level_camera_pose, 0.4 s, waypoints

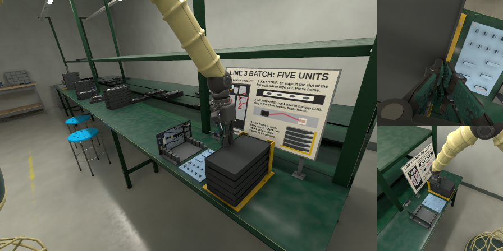R 117 352 611, 9 99 -10, -66 13 74, 3. Camera 503, -4 41 91, 100 9 0
R529588403509599490434513574003

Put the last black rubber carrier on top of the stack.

R529588403509599490434514574018
